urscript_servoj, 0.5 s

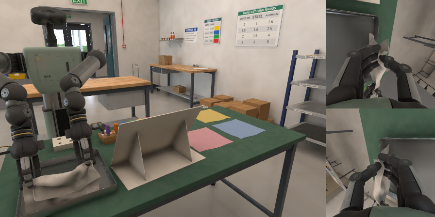R joints 98 17 -122 62 -45 -4 -40, 803 -171 111, 53 0 -85, -85 1 -53, 1, tips 0 -7 143, 23 4 144, 0 12 147, -23 6 145. L joints 97 -7 -127 43 -49 4 -31, 807 10 133, 53 0 -85, 85 -2 53, 0, tips 0 6 143, 23 -9 145, 0 -12 146, -23 -7 145. Torso joints 750. Base. Camera 1501 -83 537, -82 49 -30, 52 86 0
servoj([1.7045, 0.3013, -2.1321, 1.0739, -0.7818, -0.0685, -0.6983]) # right
rq_move(253) # right
set_thumb([0.000, -0.007, 0.143]) # right
set_index([0.023, 0.004, 0.144]) # right
set_middle([0.000, 0.012, 0.147]) # right
set_ring([-0.023, 0.006, 0.145]) # right
servoj([1.7004, -0.1181, -2.2144, 0.7581, -0.8556, 0.0772, -0.5391]) # left
rq_move(255) # left
set_thumb([0.000, 0.006, 0.143]) # left
set_index([0.023, -0.009, 0.145]) # left
set_middle([0.000, -0.012, 0.146]) # left
set_ring([-0.023, -0.007, 0.145]) # left
set_torso([0.750])
set_base([0.000, 0.000, 0.0000])

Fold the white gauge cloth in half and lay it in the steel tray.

servoj([1.6959, 0.3480, -2.1595, 1.2062, -0.7465, -0.1498, -0.6413]) # right
rq_move(255) # right
set_thumb([0.000, -0.001, 0.141]) # right
set_middle([0.000, 0.004, 0.144]) # right
set_ring([-0.023, 0.005, 0.145]) # right
servoj([1.6771, -0.0266, -2.1541, 0.9768, -0.8569, -0.0962, -0.4819]) # left
set_thumb([0.000, 0.001, 0.141]) # left
set_index([0.023, -0.006, 0.145]) # left
set_middle([0.000, -0.007, 0.145]) # left
set_ring([-0.023, -0.007, 0.144]) # left
set_torso([0.751])
